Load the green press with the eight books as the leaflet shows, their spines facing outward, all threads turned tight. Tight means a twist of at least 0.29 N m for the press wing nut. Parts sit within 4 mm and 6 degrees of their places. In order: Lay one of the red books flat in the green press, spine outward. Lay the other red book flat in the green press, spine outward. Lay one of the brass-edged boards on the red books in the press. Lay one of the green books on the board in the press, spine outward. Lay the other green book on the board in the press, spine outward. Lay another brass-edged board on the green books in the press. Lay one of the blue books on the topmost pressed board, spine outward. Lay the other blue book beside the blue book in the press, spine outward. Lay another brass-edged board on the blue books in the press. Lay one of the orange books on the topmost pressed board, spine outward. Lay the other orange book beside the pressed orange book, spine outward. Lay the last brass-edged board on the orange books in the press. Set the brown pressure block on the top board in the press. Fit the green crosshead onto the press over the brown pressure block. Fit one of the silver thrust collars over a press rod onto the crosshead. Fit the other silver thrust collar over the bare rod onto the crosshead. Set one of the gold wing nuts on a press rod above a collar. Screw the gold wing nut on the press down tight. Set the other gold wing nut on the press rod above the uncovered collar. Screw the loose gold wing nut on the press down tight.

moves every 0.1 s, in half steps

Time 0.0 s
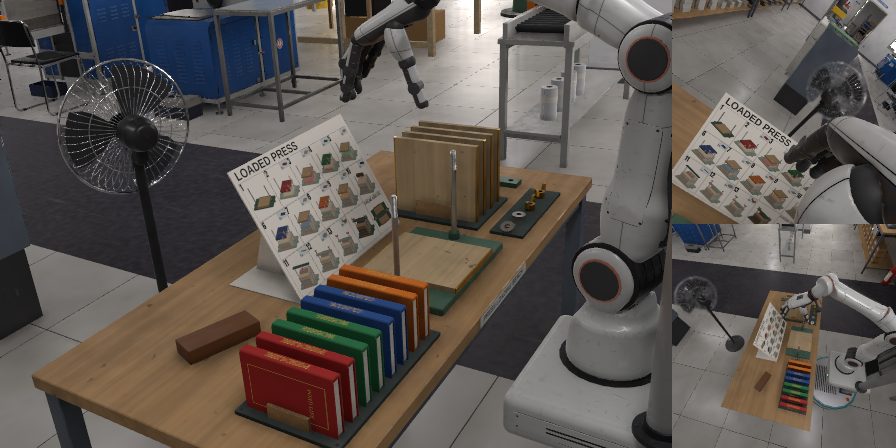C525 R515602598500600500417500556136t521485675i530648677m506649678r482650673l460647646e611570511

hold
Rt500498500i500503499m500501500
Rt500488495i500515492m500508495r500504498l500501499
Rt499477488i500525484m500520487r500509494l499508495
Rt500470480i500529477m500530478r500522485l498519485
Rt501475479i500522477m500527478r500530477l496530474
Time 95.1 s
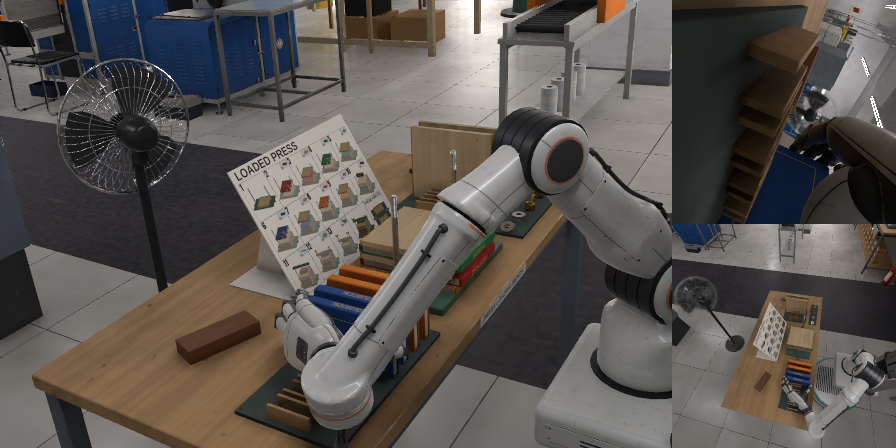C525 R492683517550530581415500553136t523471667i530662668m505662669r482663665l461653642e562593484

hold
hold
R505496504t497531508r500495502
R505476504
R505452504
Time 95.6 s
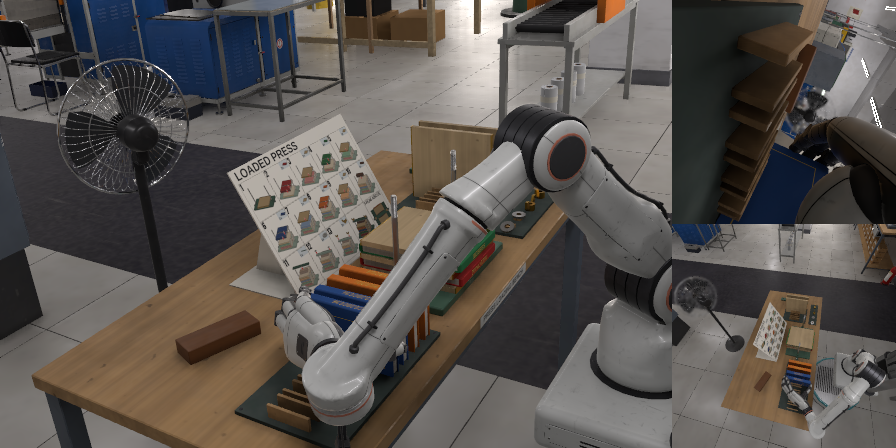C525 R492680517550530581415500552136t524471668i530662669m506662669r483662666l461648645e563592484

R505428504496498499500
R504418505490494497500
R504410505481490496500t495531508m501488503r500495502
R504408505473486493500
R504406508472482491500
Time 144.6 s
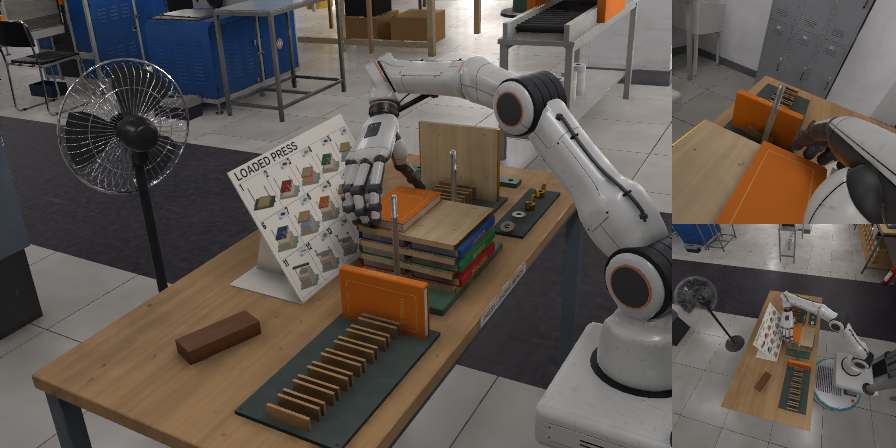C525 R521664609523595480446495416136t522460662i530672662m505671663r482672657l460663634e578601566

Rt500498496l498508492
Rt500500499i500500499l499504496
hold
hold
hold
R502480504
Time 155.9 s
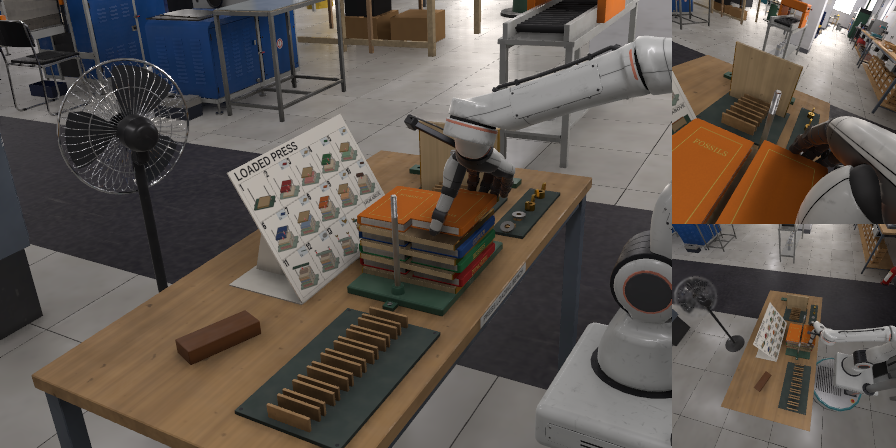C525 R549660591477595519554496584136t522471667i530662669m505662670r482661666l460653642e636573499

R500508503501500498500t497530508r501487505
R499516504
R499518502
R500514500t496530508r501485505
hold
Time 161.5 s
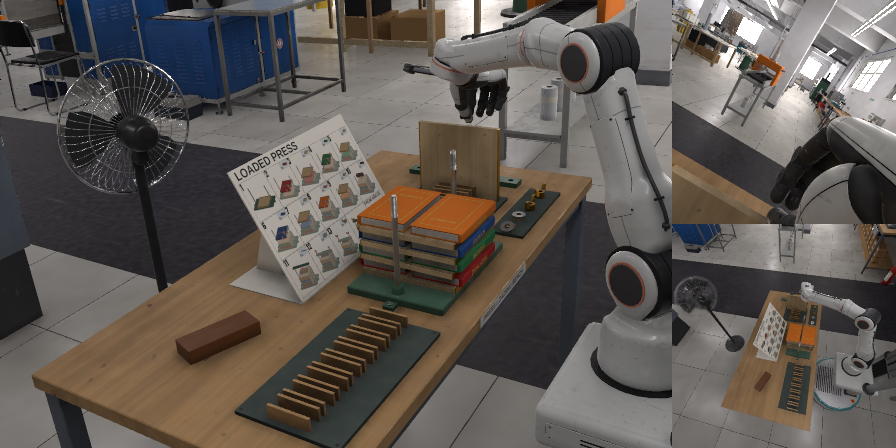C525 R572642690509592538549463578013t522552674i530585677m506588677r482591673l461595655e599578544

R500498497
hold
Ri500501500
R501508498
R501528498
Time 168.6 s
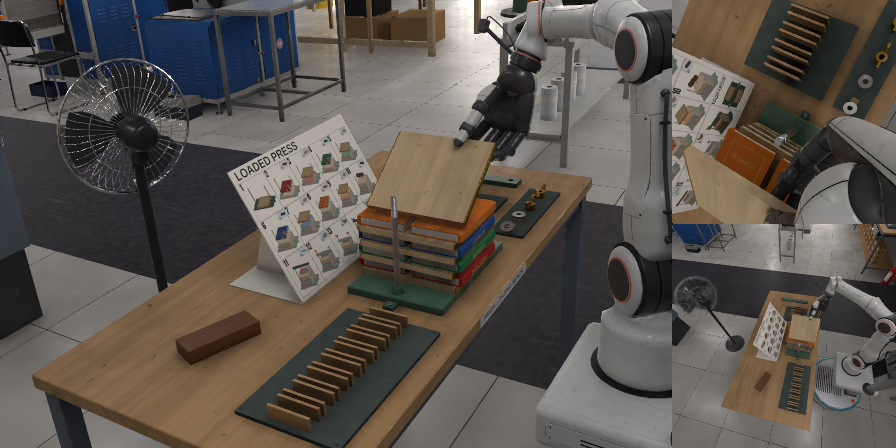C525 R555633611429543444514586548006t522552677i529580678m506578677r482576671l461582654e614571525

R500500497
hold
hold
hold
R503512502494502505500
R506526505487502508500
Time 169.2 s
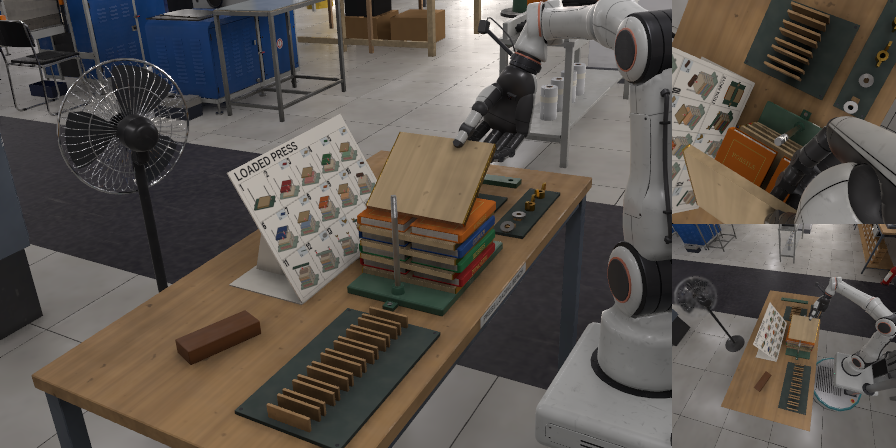C525 R554634611429542444514587548006t522552677i529580678m506578677r482576671l461582654e613571525

R510534510
R510536513
R510540513503500500500i499478491r501498500
R512544514508500496500
R510546513513500492500
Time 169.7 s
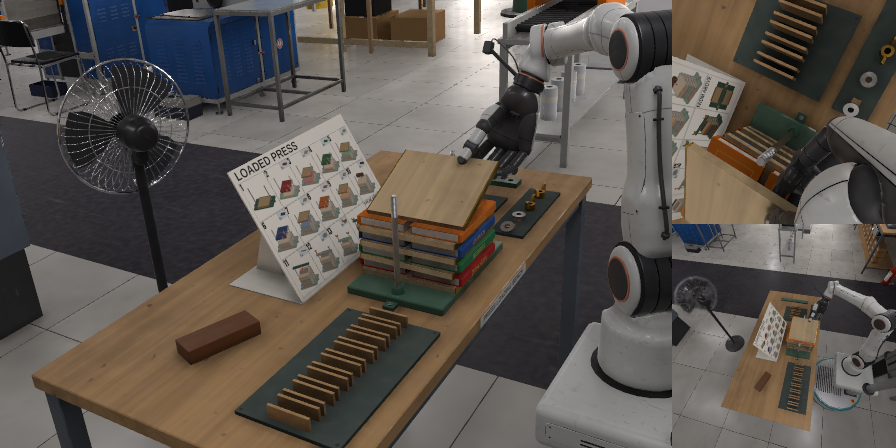C525 R557645614428540443513588545005t523554676i529582679m506579677r483576672l461582654e613572531

R509546512513502492500t502536484i499475489r500497499
R505542506512502491500
R505540504512502491500t501533486i500471488m501491496
R503534502512502494500
R502526501509502494500t500531487i500468487m501489495r501495498
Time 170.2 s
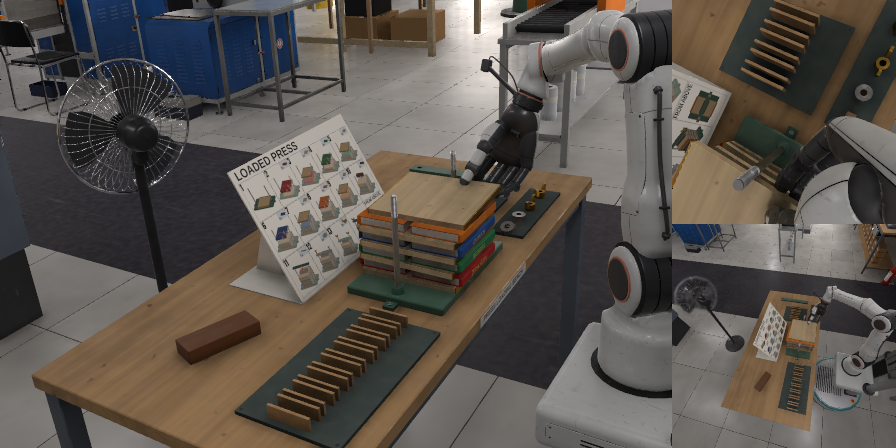C525 R559657617431548447517583553005t525557675i531586680m506581679r482577673l461582654e613572531

R502514501509502494500i497471489
hold
R500502500t495531487i496470488m500490495
R500502500506502495500t496530487i499466486
R501500498
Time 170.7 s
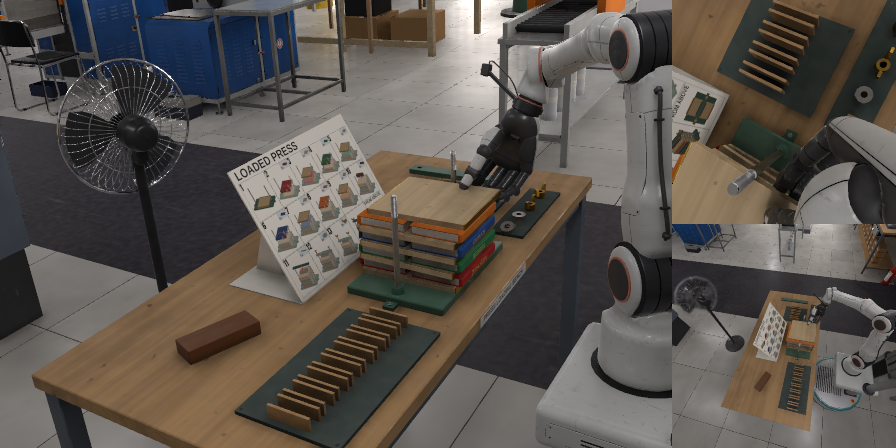C525 R559659617431550448518582554006t526556675i532587680m506580679r482576673l461582654e613572530

R501500498504500495500t496523491i497476491m500492496r500497499
R498502499504500498500t495509497i494491497m500499499r499500500
R496502499504500501500t496501500i495501500m500502501r500502500l500501500
R497500498t498499500i499501500m500502500r500502500l500502500
R496502495t499498500i499502500m500502500r501502500l500503500
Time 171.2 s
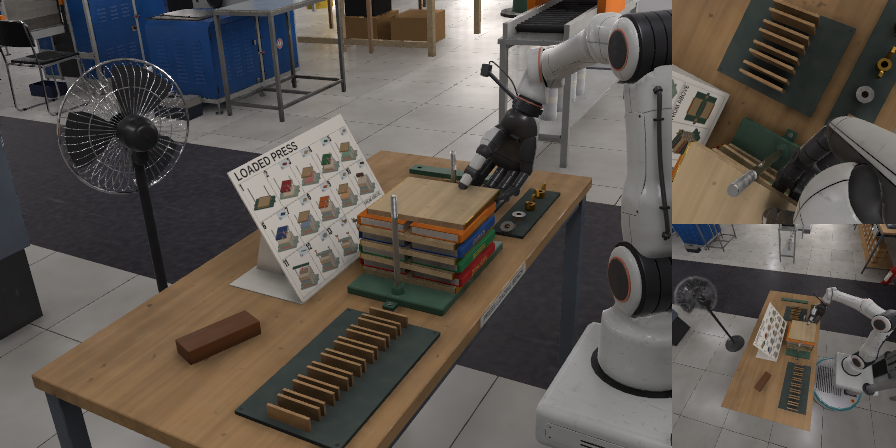C525 R559660617431550447518582554010t527554675i531589681m506582679r482577673l461583654e613572531

R496504495501502498500m500503500r500503500l500503500
R496504495t498495500i499505499m500506500r500507500l500506500
Rt496492500i499502498r500510500l500505501
R500502497t494491500i500499498m500504499l500504501
R507498510t494492501i500497499l500502501
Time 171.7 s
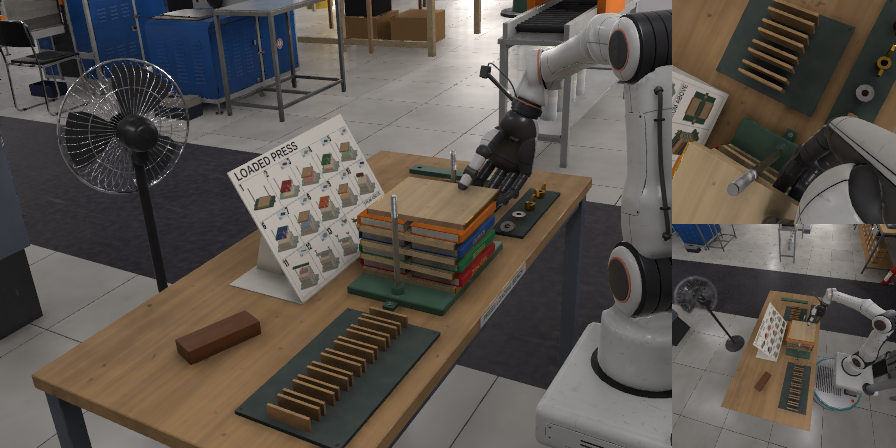C525 R558660617431550448519582554023t523545676i529592679m506588678r482588673l461590655e613572530

R517496525500498500500t497497501i500497500
R514492525498494493500t500502501i500498500
R505490516494488488500
R497484508491482481500m500499500
R492484507489478477500
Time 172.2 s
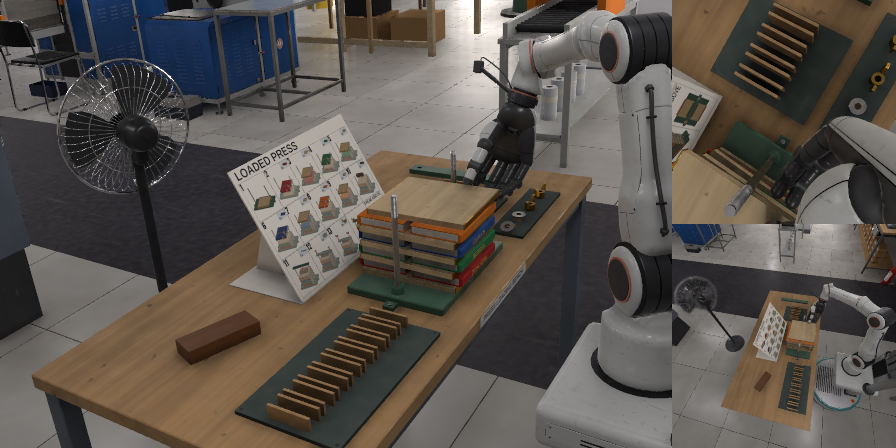C525 R561659621438553442521582553023t521544677i530589679m506589678r482589673l461591655e611574539

R491482506488476476500
R490484503488478479500
R488488496491484486500
R488492489493488492500
R485496484
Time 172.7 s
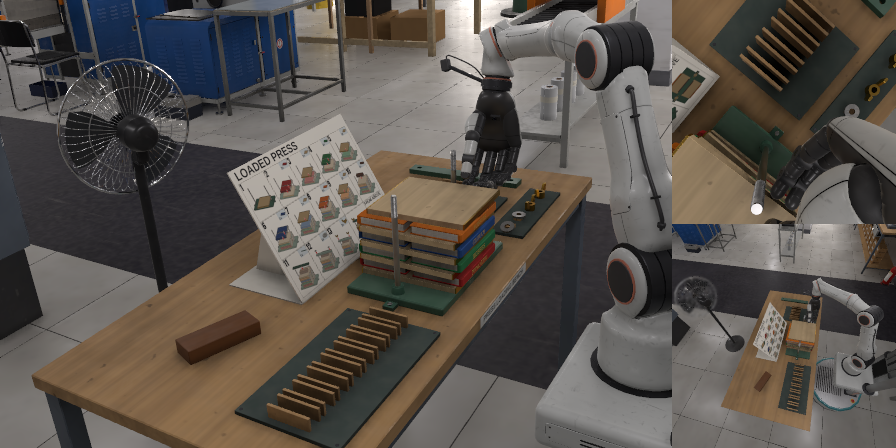C525 R560655621459557428527582550022t521545677i530589679m506588678r482589673l461591655e606579548

R483498480
R479498477
R481498479500500500500
R490500487
R496498495i500499499
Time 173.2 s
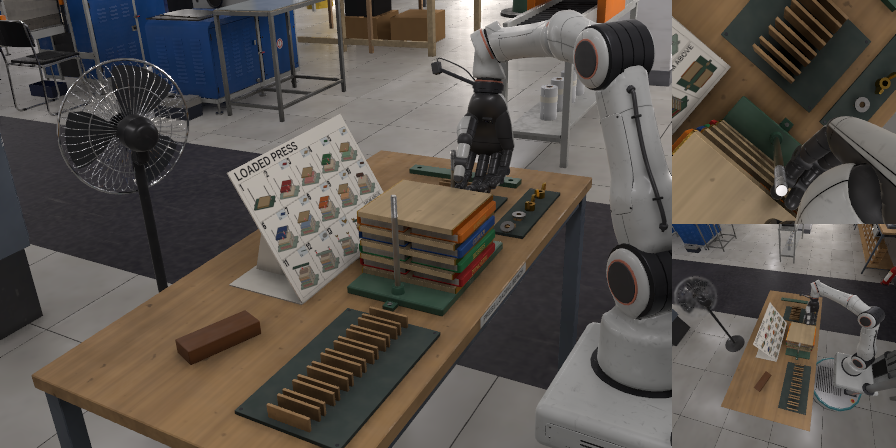C525 R555655616461556427527583550022t521545677i530589679m506588678r482589673l461591655e605578546

hold
hold
R512484504t500497500i500502500m500503500r500503500l500503500
R522464504t500492500i500509500m500510500r500509500l500509500
R521444488503500500500t500487500i500514500m500514500r500513500l500513500
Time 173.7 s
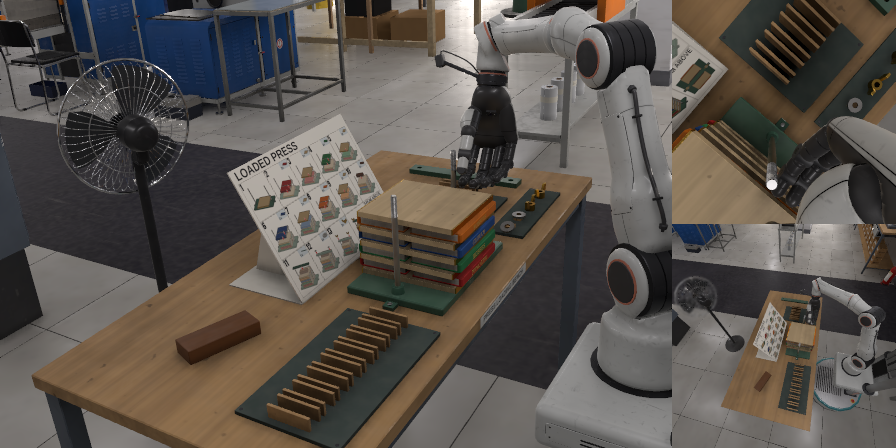C525 R558650617461557427527582550033t521540677i530594678m506595678r482595673l461597655e606577545

R511434466508498499500t500483500i500517500m500516500r500514500l500515500
R500428440513498500500t500482500i500517500m500516500r500515500l500517500
R491428421515498496500t500483500i500515500m500515500r500516500l500513500
R485428412518496496500m500510500r500512500l500509500
R479432415518494496500l500506500
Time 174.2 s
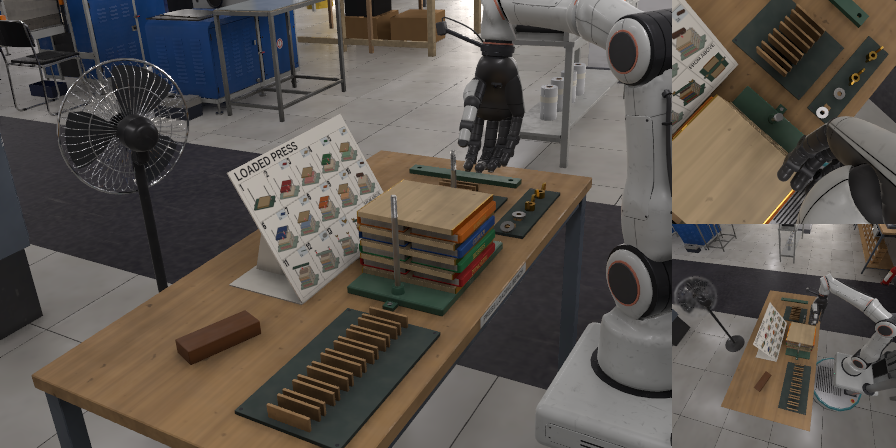C525 R557634602463566435528575560078t521517677i530616678m506616678r482616673l461618655e611571524

R466440415515494496500
R451454419515494496500
R431478432516492495500
R416500445516492495500
R408520460514490495500
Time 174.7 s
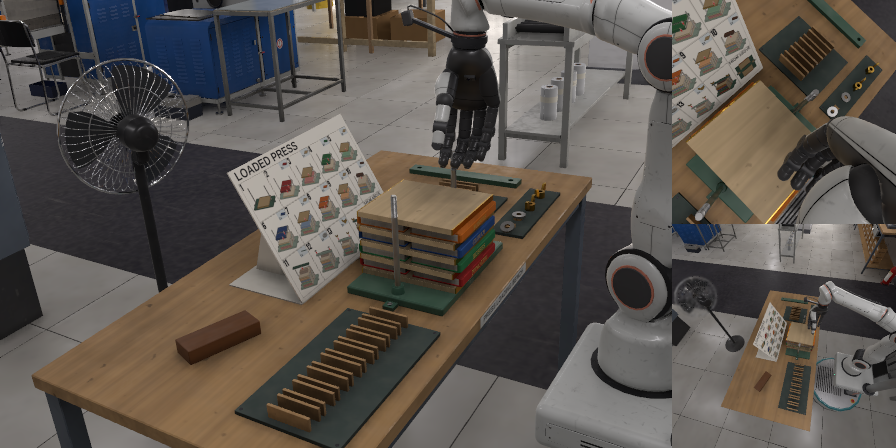C525 R539626581471579446527561575081t521515677i530617678m506617678r482618673l461622655e617570508

R404532469514490498500
R403540476514490498500
R405544477514488498500
R405544480516486499500
R405544480516486499500
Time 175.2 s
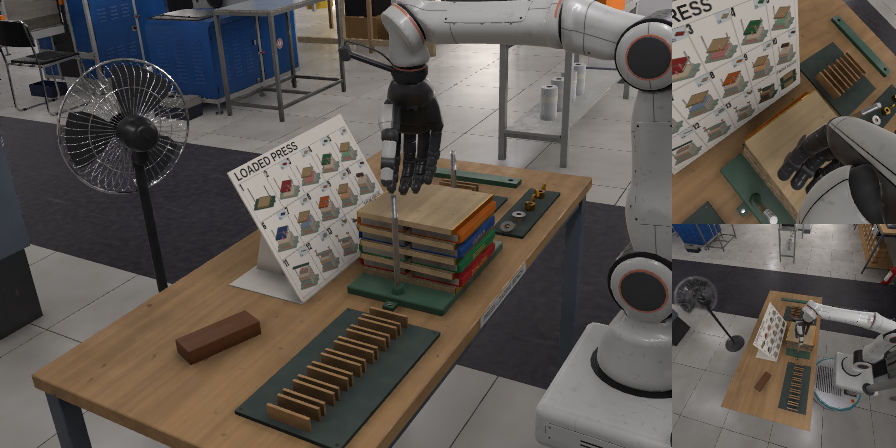C525 R514638575481587455519548585081t521515677i530617678m506617678r482618673l461622655e610570514

R405546477516484499500
R408548477516484499500
R408546477517482500500
R407546474517480500500
R407546471514478501500
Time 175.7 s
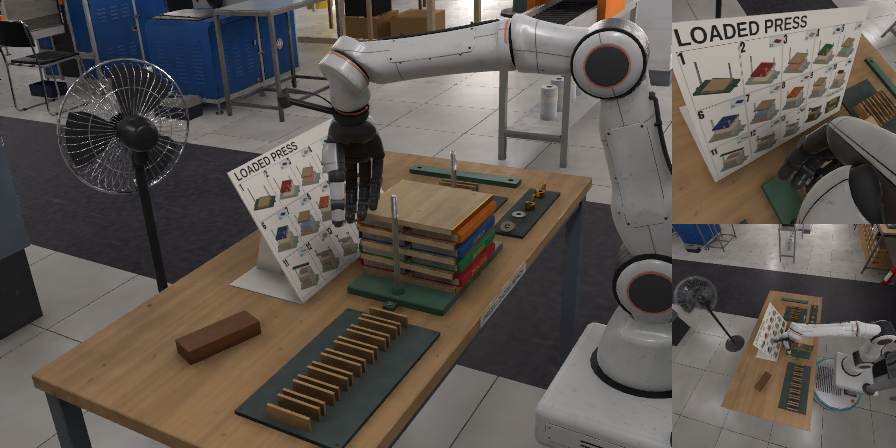C525 R491649570491593465506535593081t521515677i530617678m506617678r482618673l461622655e595572519

R410546471514478501500
R410544471516476502500
R409542468516474502500
R410542463515472503500
R410542461515472503500
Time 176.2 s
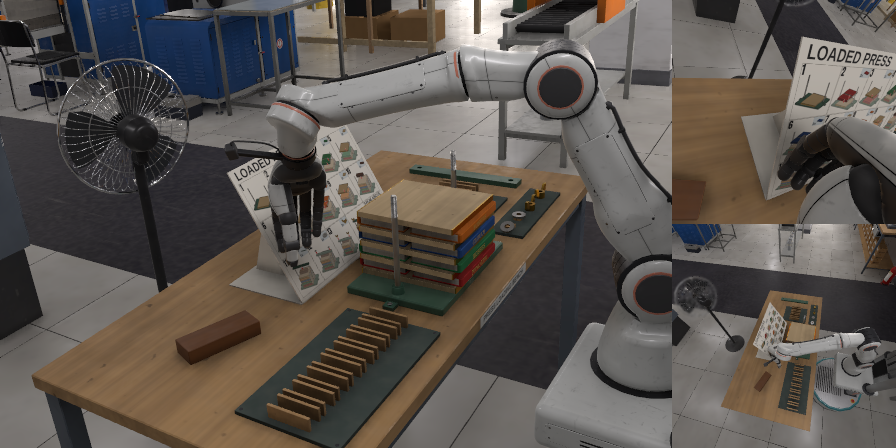C525 R464663560500598479481520596081t521515677i530617678m506617678r482618673l461622655e577579519

R414540459516472505500
R413538456516470505500
R413538453515468506500
R416536453515468506500
R418534452515468506500
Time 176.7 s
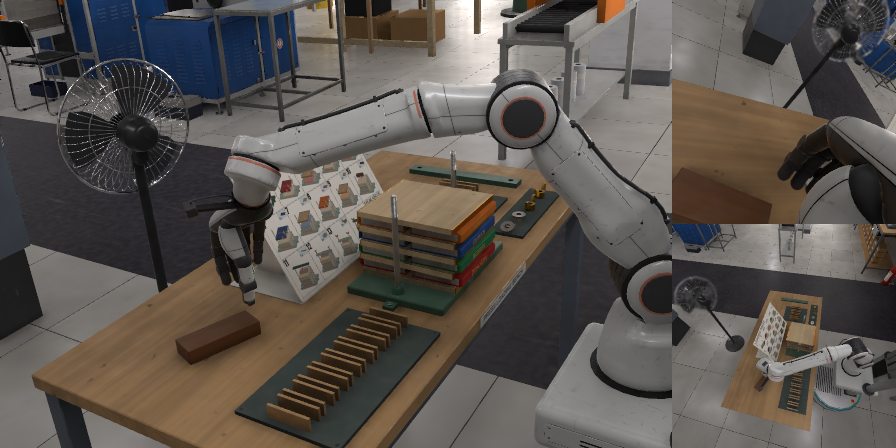C525 R440673548502600494453506588081t521515677i530617678m506617678r482618673l461622655e562588516

R424534451515470506500
R446536465511478506500
R470534480505486506500
R489522492
R500508500
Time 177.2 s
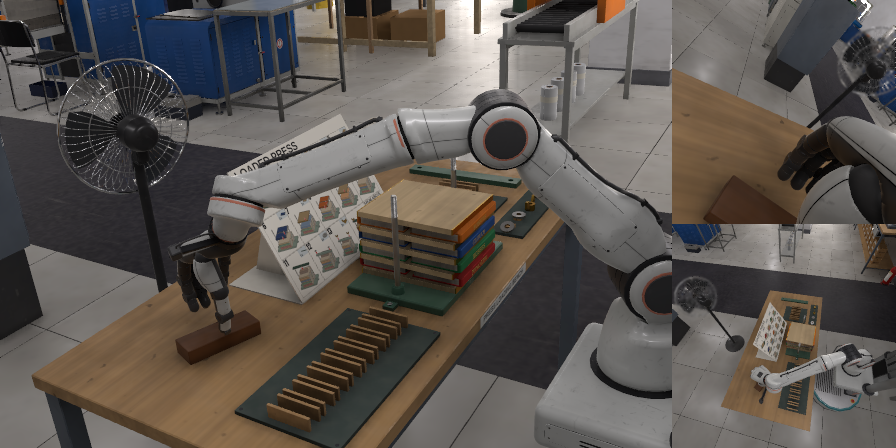C525 R429681541500600502440498580081t521515677i530617678m506617678r482618673l461622655e555594512

hold
R502498504500500500500
R503498502
hold
R503500502
R506512505
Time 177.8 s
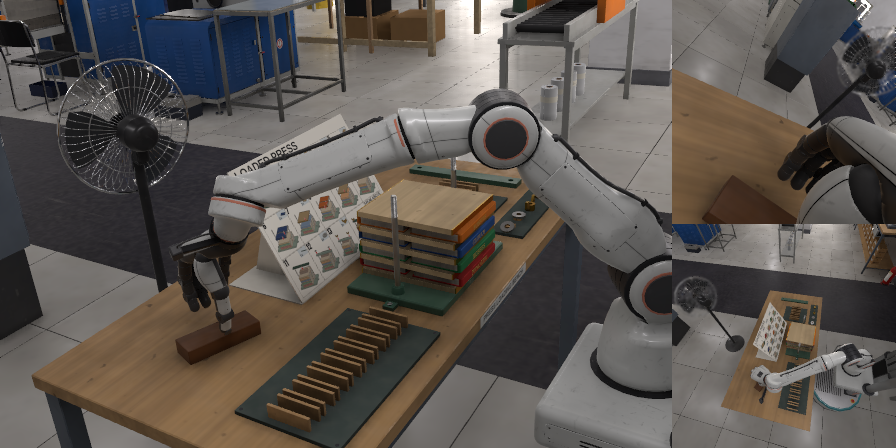C525 R429682542499600502440498580081t521515677i530617678m506617678r482618673l461622655e555594512

R511528506
R509536504
R508538503
R504536501
R502532501
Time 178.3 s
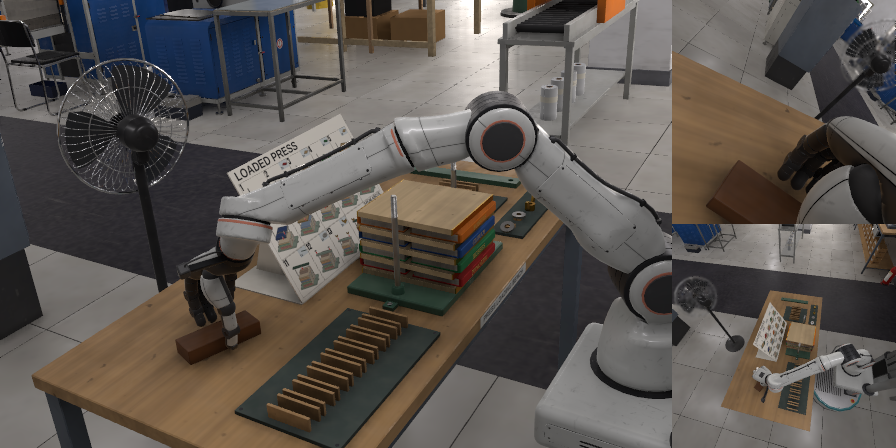C525 R430691542500600502440499580081t521515677i530617678m506617678r482618673l461622655e553595513

R502516501
R504504501
hold
hold
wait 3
R503496502
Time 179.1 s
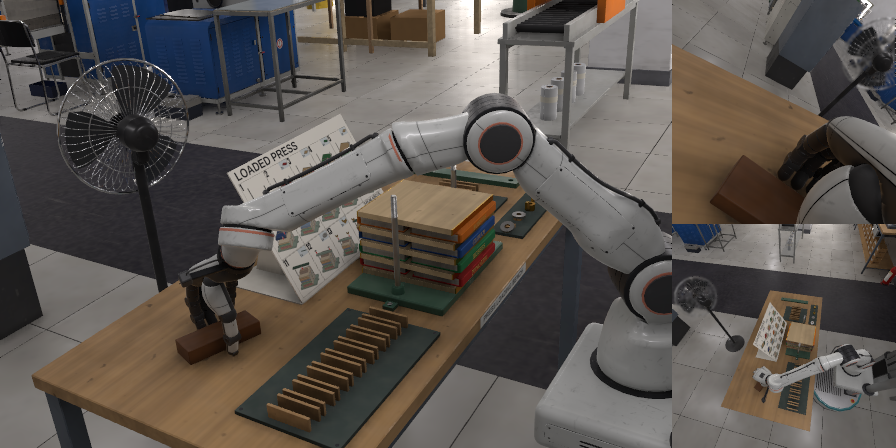C525 R430694542499600502440498580081t521515677i530617678m506617678r482618673l461622655e553595513

hold
hold
hold
Rt500507500i500494500m500494500r500494500l500496500
Rt500513500i500489500m500489500r500489500l500491500
Rt500513500i500488500m500488500r500488500l500490499
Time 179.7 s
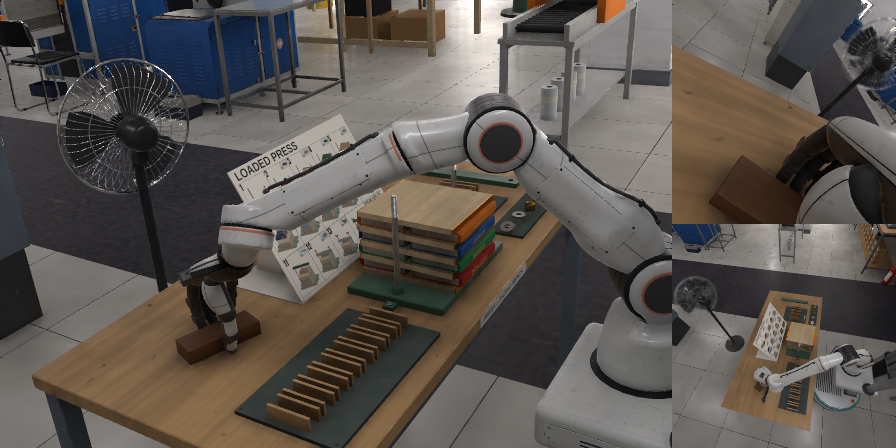C525 R431694543499600502440498580064t521524677i530609678m506609678r482610673l462615656e553595513

Rt500511500i500488500m500488500r500488500l499491499
Rt500509500i500490500m500495500r500495500l499490500
Rt500497500i500496500m500495500r500495500l500494500
Rt501506498m500498499r500495500l500493500
Rt502521495i500491498m500494498
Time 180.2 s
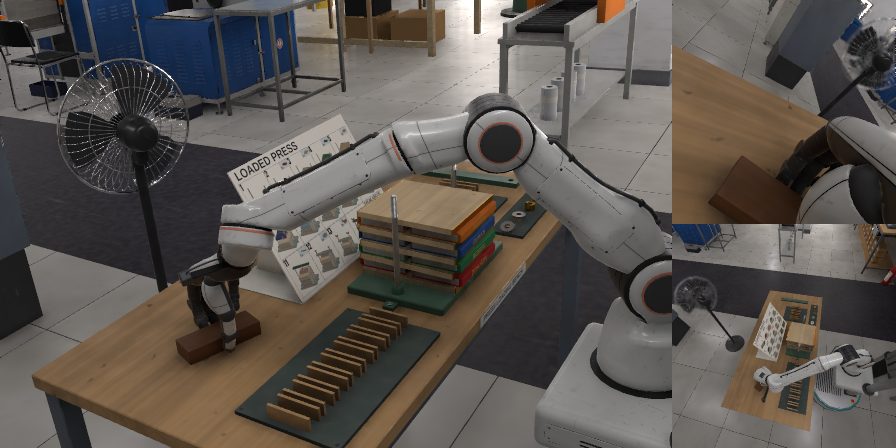C525 R431694543500600502440498580052t521528677i530601678m506601678r482600673l461602655e553595513

Rt503538490i499484496m500492497r500495499
Rt503539489i499481495m500491497r500494498
Rt502539489i499479495m500489497r500493498l500499500
Ri500478495m501488497l500497500
Rr501494499
Rt501539488
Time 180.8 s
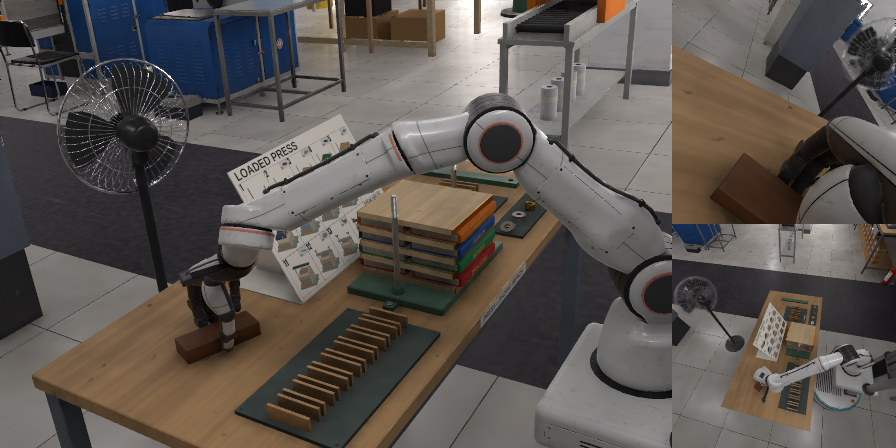C525 R431694543499600502440498580048t523531676i530601678m506600678r482600673l461598655e553595513

hold
Rt500536490i499480495m500490497
Rt500535490
R504484501t500534490i499481495
R506460502t500533491i500482495m501491497r500495499
R522436511500496500500t499532492i500483496
R549426524500490497500t499531492
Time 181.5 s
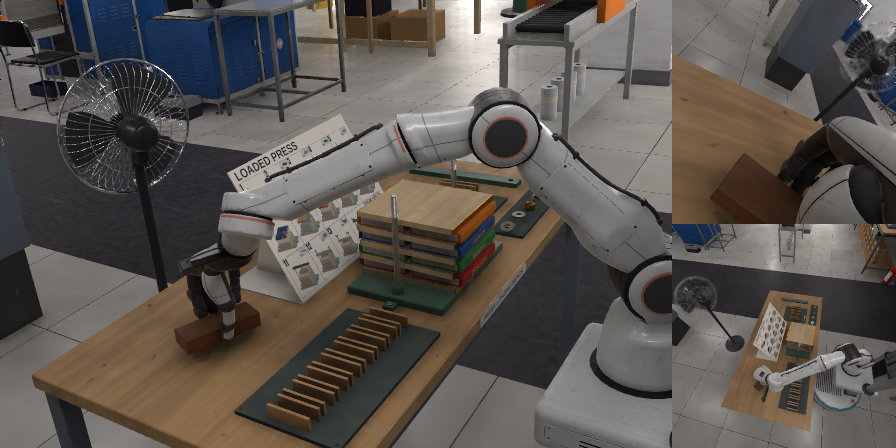C525 R432687543500600502439498579049t523531677i530601678m506601678r482600673l461598655e556592513

R571426535501486496500t499532492m500491498
R578432543501484496500
R579438548499484494500
R580440554498486496500
R578440553500488497500
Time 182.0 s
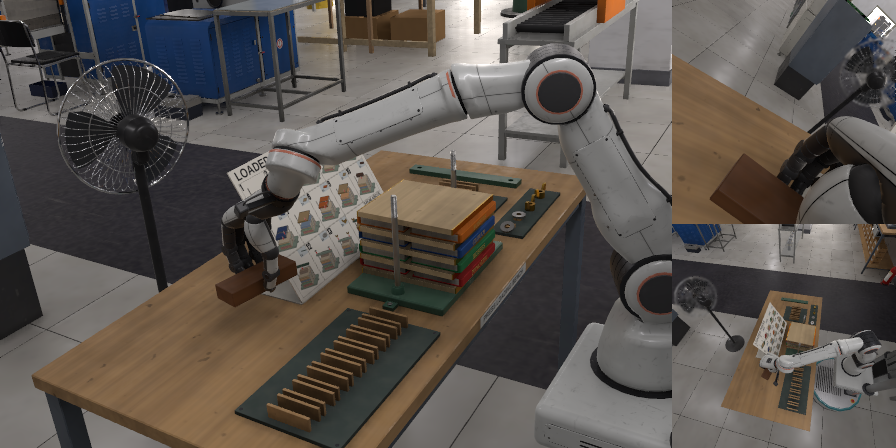C525 R452669555502600502429500570049t522530677i530601678m506601678r482600673l461598655e577578517

R578442555500488497500
R580442557498486499500t499531492
R579446558498488499500
R579446561500490500500
R579450561499490502500
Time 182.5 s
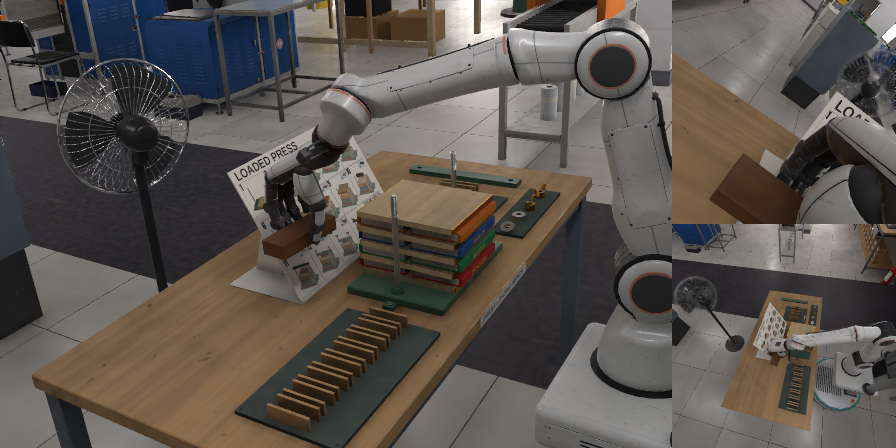C525 R473655571502600502421500561049t522530677i530601678m506601678r482600673l461598655e597572517

R582452561498490503500
R586454561498490503500
R586458559500492503500
R586462559502494501500
R593470556
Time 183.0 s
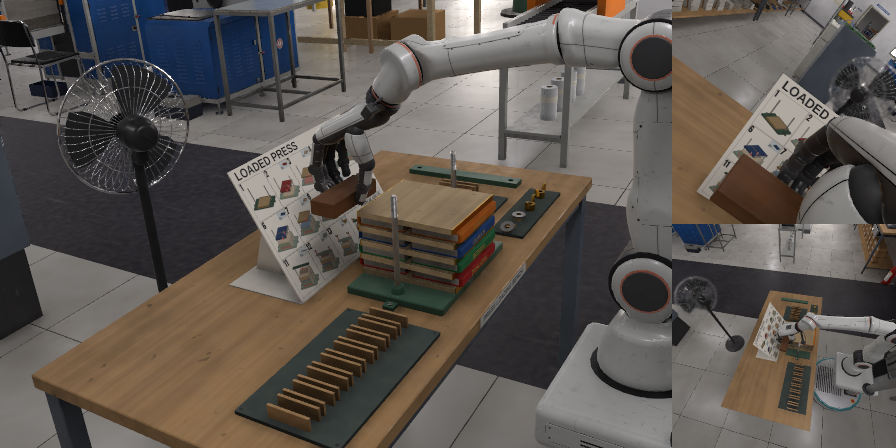C525 R495644587497600501416497554049t522530677i530601678m506601678r482600673l461598655e612570513

R596476551
R600486546
R603496539
R603510529
R601522515
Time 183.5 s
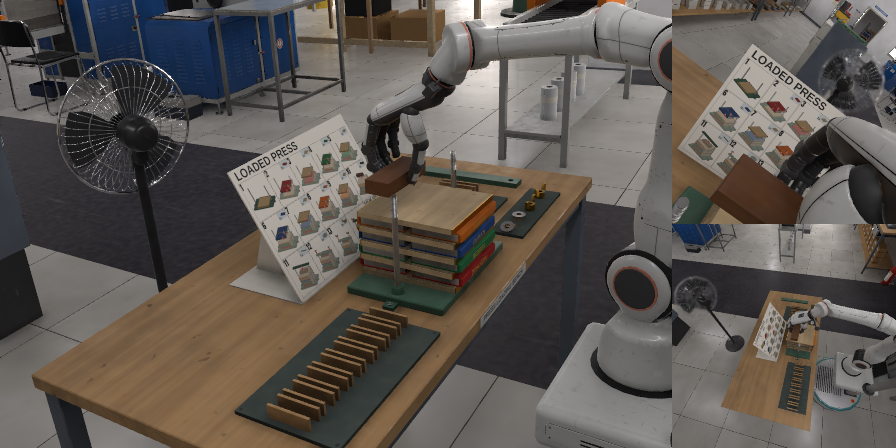C525 R522641598497600501416497554049t522530677i530601678m506601678r482600673l461598655e621570504

R581532505t498531492r501494498
R550538500
R521532498
hold
R502502501
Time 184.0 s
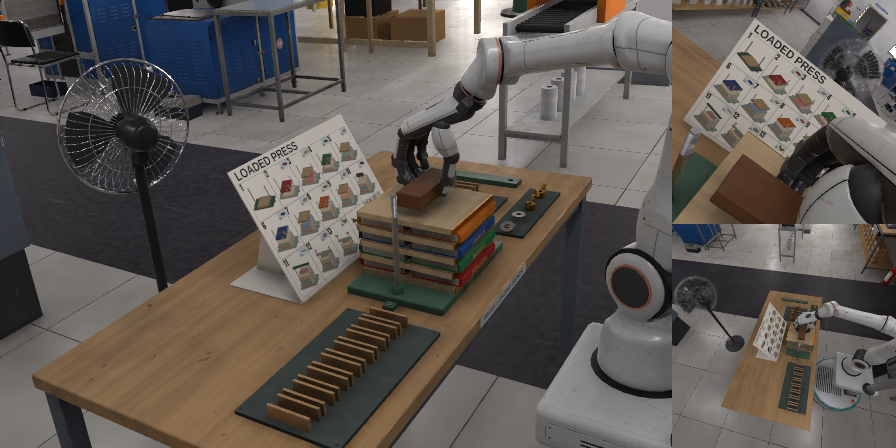C525 R534649599497600501416497554049t521530677i530601678m506601678r482600673l461598655e623571499

hold
hold
hold
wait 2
R498498499
hold
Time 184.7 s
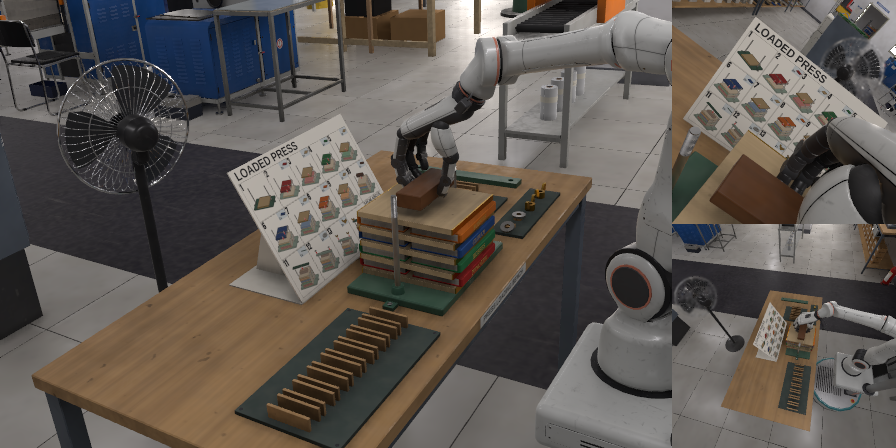C525 R534649599498600501416498554049t521530677i530601678m506601678r482600673l461598655e623570499

hold
R503498500
R503500500
R502508504499498502500
R504518508500496503500
R505522506
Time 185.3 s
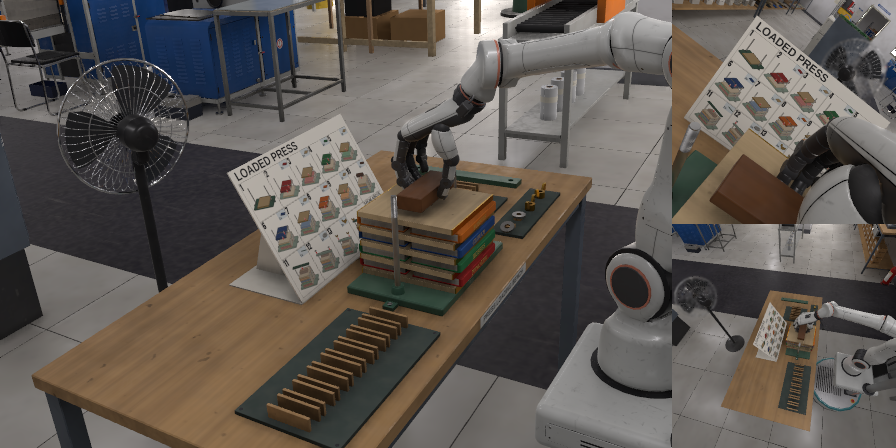C525 R534651600497600501415497552049t521530677i530601678m506601678r482600673l461598655e622570500

R503518502
R500508500
hold
R501500498
hold
Rt499524495i500487497m500493498r500496499
Rt499508498i500496499m500498499r500499500
Rt500499500i500501500m500501500r500501500l500501500
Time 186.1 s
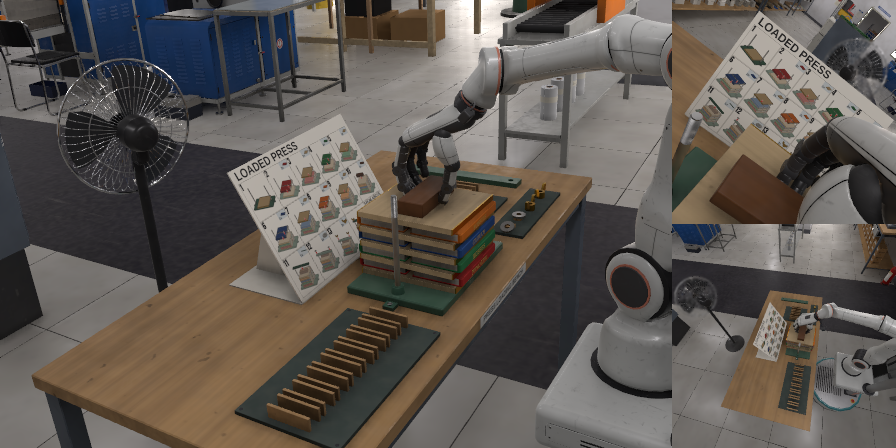C525 R535654600497600501415497552050t521530677i530601678m505601678r482601673l461598655e622570500

Rt500499500i500501500m500501500r500501500l500502500
Rt500499500i500502500m500502500r500502500l500503500
Rt500498500i500502500m500502500r500502500l500503500
Rt500495500i500506500m500505500r500506500l500507500
Rt500491500i500509500m500509500r500510500l500515500
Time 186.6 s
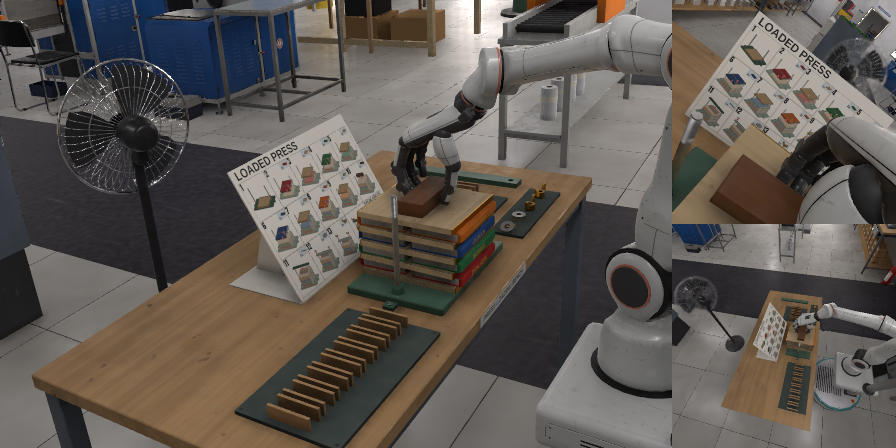C525 R535654600497600501415497552060t521525677i530607678m505606678r482606673l461604655e622570500

Rt500494500i500507500
hold
hold
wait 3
R500480500
R500456500
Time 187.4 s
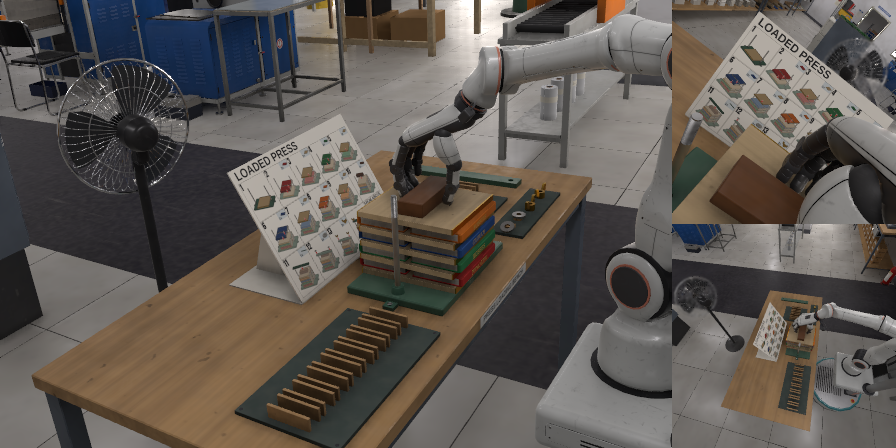C525 R535653600497600501415497552071t521520677i530612678m505612678r482613673l461615655e622570500

R502440501
R503436500
R501442498
R500454500
R500474500
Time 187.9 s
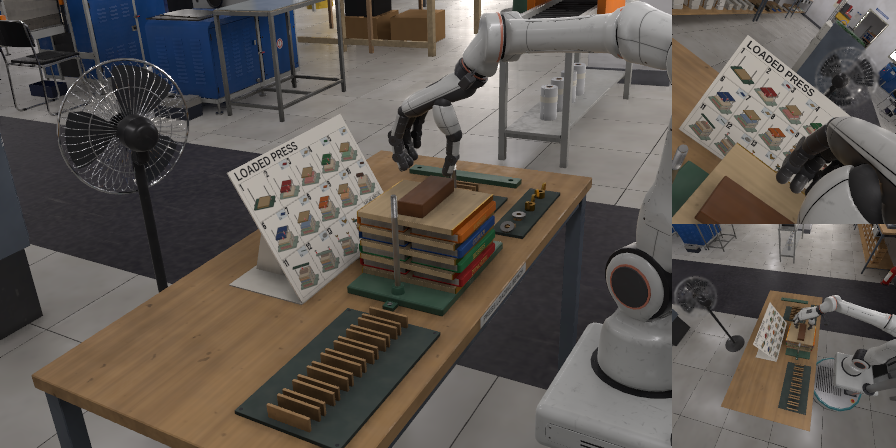C525 R535637600497600502415496552071t521520677i530612678m505612678r482613673l461615655e623571498

hold
hold
hold
hold
B500499500
B500491500
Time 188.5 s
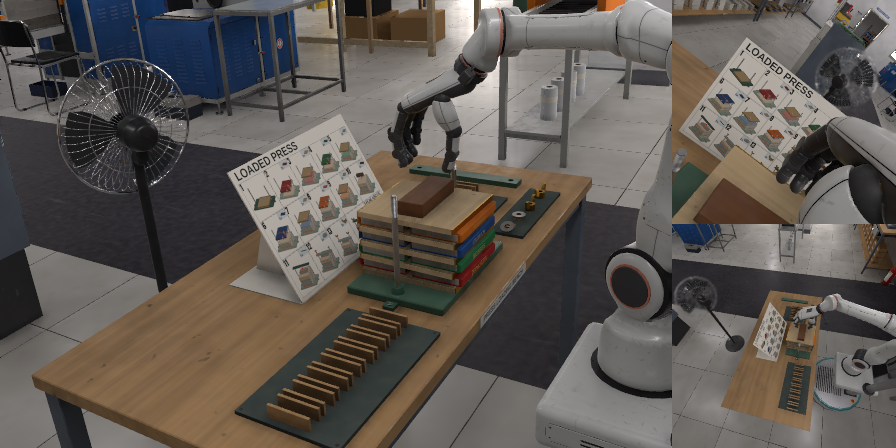C525 R535636600497600502415497552071t521520677i530612678m505612678r482613673l461615655e623571499

B499477500
B499463500
Rt500501500 B498451500
B498446499
B498446499
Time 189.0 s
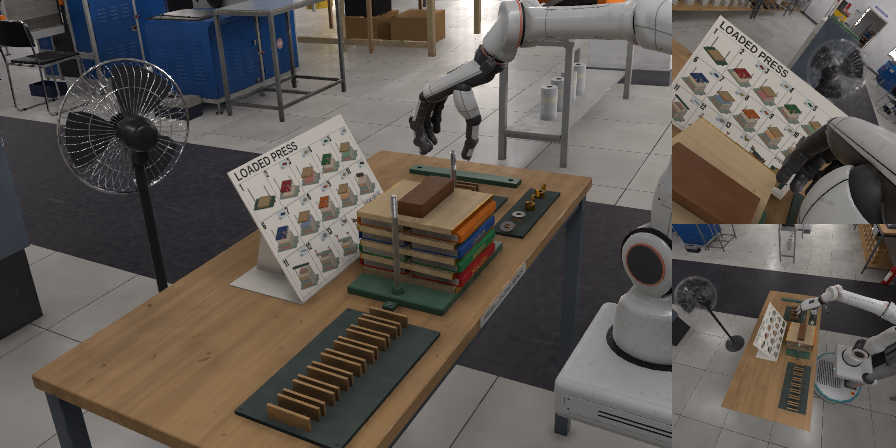C525 R549636619497600502415497552070t521521677i530612678m505612678r482613673l461615655e635571515

B499451500
B499461500
B499477500
hold
hold
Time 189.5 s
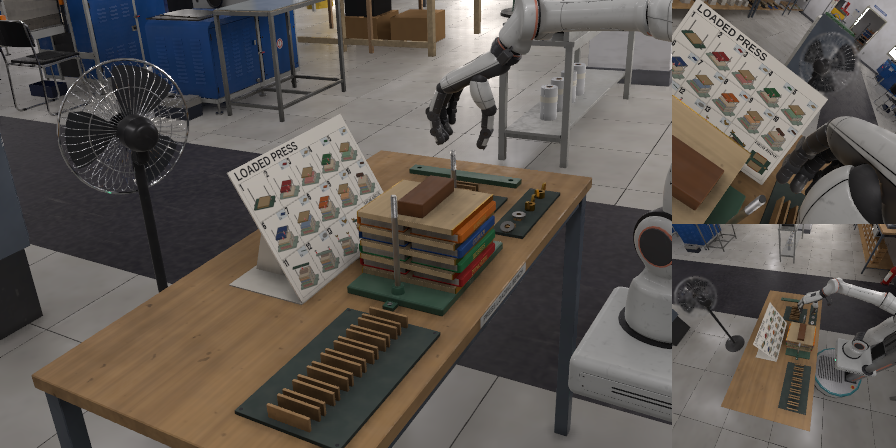C525 R557636631497600501415497552070t521521677i530612678m505612678r482613673l461615655e645571530

hold
hold
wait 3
Ri500501500
Rt500494501i498508501m500490496r500496499
Rt500482502i496519502m501469479r501475488l502486499
